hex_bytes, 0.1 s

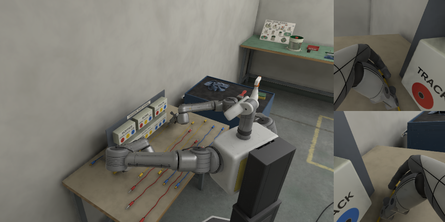R 26 1146 1602, -62 75 25, 37 0 93, 9, tips 17 32 122, 18 69 124, 6 47 80, -10 43 72. L -287 1146 1133, -49 71 51, 72 0 69, 9, tips 17 -32 123, 18 -69 124, 7 -47 80, -11 -44 72. Base. Camera 1171, 0 54 84, 100 -1 0

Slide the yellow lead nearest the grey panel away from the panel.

80E80D86180880B805E8C8008008008008008008008008008008008008037F3862800800800E9D800800800800800800800800800800800800800800800
